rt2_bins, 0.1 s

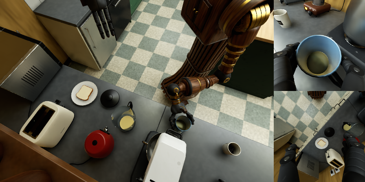R 685 9 536, 0 0 -100, 0 100 0, 126, tips 0 -75 145, 23 74 147, 0 74 147, -23 74 147. L 427 514 80, 3 82 -57, 100 -4 0, 103, tips 0 61 145, 23 -59 147, 0 -60 147, -23 -60 147. Camera 707 591 974, -10 -41 -91, -94 35 -6

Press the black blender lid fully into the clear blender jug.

0 127 129 128 128 128 129 0 128 128 128 128 128 128 128 128 128 128 128 128 126 127 128 128 128 128 38 128 130 128 128 126 128 128 126 128 128 126 128
